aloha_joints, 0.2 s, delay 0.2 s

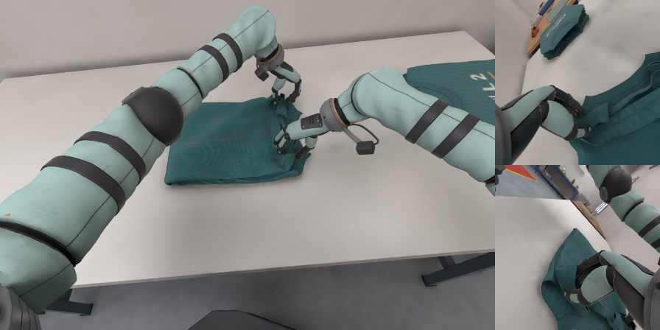R joints 81 31 -61 77 126 -69 -33, 526 61 841, -3 17 -98, -19 97 17, 21, tips 13 22 104, 18 56 105, 4 56 105. L joints 86 27 -42 38 101 -87 -13, 698 118 841, -9 14 -99, -51 84 17, 21, tips 13 -22 104, 17 -56 105, 4 -56 105. Torso joints 166. Base. Head 18 42. Camera 191 27 1269, 53 23 -81, 30 -95 -7
[1.497, 0.469, -0.732, 0.658, 1.771, -1.514, -0.233, 0.27, 0.013, -0.022, 0.104, 0.017, -0.056, 0.105, 0.004, -0.056, 0.105, 1.413, 0.544, -1.062, 1.339, 2.202, -1.209, -0.573, 0.26, 0.013, 0.022, 0.104, 0.018, 0.056, 0.105, 0.004, 0.056, 0.105, 0.166, 0.000, 0.000, 0.000, 0.315, 0.733]

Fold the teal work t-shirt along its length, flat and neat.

[1.484, 0.447, -0.707, 0.654, 1.757, -1.425, -0.282, 0.26, 0.013, -0.022, 0.105, 0.017, -0.056, 0.105, 0.004, -0.057, 0.105, 1.450, 0.577, -1.104, 1.330, 2.224, -1.244, -0.559, 0.27, 0.013, 0.022, 0.104, 0.018, 0.056, 0.105, 0.004, 0.056, 0.105, 0.166, 0.000, 0.000, 0.000, 0.315, 0.733]
